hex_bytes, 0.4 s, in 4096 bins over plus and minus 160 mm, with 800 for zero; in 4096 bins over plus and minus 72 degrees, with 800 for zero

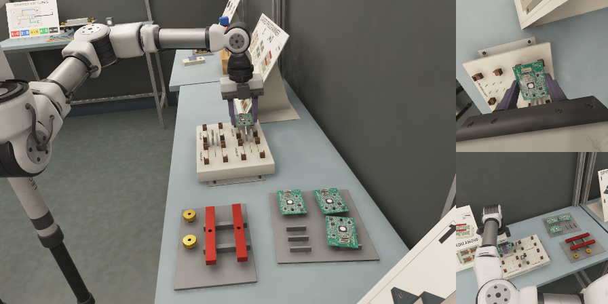R 13 404 844, 1 100 1, 100 -1 9, 51. Base. Camera 474, -4 52 86, 100 8 0

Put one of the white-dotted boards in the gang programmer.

79B8128017FA7F37FF9B6800800800
